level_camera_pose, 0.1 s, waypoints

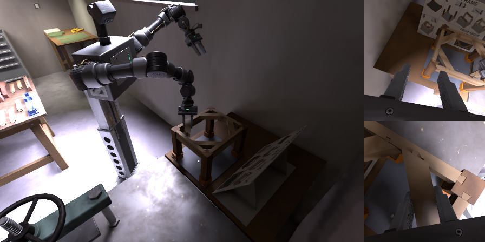R 6 706 824, -4 90 -43, -100 0 8, 32. L 112 396 1191, 52 73 -45, -66 0 -75, 45. Base. Camera 1801, -3 63 78, 100 4 0
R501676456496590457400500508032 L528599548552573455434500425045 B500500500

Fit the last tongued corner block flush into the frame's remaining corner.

R501677456497590457400500507000 L528599548551573455434500425045
